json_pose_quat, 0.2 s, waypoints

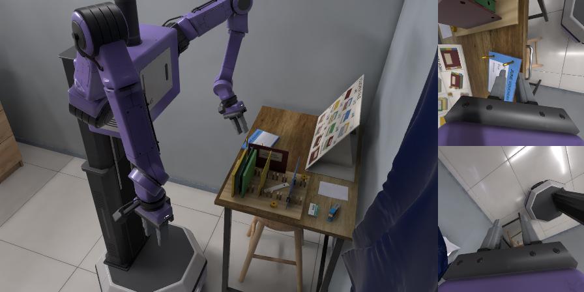R 298 -380 201, 0 0 -100, -94 35 0, 40. L 326 342 76, 50 -17 -85, -83 20 -52, 24. Base. Camera 659 -935 992, -26 75 -61, 94 33 1
{"right": {"position": [0.298, -0.380, 0.201], "rotation": [0.002, 0.570, -0.822, -0.001], "gripper": 0.040}, "left": {"position": [0.326, 0.342, 0.076], "rotation": [0.150, -0.590, 0.760, -0.226], "gripper": 0.024}, "base": [0.000, 0.000, 0.000]}

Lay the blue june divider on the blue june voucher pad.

{"left": {"position": [0.348, 0.323, 0.094], "rotation": [0.114, -0.515, 0.786, -0.323]}}
